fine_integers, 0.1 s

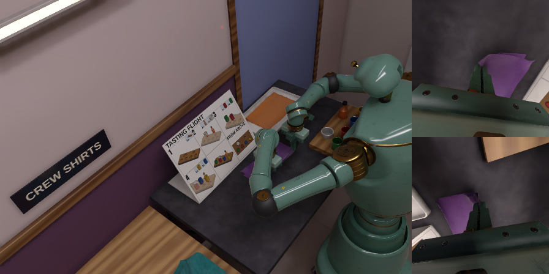R 392 81 47, 0 1 -100, -100 5 0, 2. L 396 274 48, -1 0 -100, 100 -6 -1, 2. Base. Camera -196 1100 1276, 54 -48 -69, -74 -66 -12
39153,8114,4721,-21660,22676,38,202,39597,27404,4777,-22882,-21483,130,192,0,0,0

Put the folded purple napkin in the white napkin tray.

40336,8009,6973,-21667,22687,25,0,40780,27295,7024,-22870,-21475,110,0,11,-23,-1
